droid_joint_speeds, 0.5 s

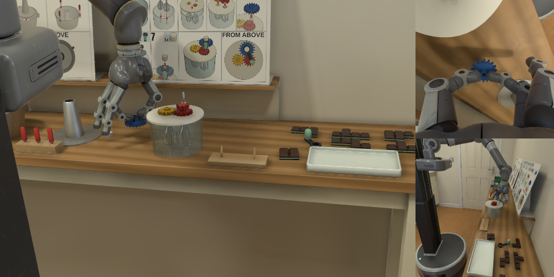R joints -21 71 -40 87 -106 -54 22, 650 -59 59, -1 2 -100, -61 79 3, 11, tips 0 -19 158, 30 95 176, 0 15 160, -30 96 176. Torso joints 995. Camera -629 -432 523, 92 13 -38, 12 -99 -5

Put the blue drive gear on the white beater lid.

[0.02, -0.26, -0.08, 0.17, -0.14, -0.11, -0.56, 1.00, 0.000, 0.000, 0.000, 0.000, 0.000, 0.000, 0.000, 0.000, 0.000, 0.000, 0.000, 0.000, 0.000]
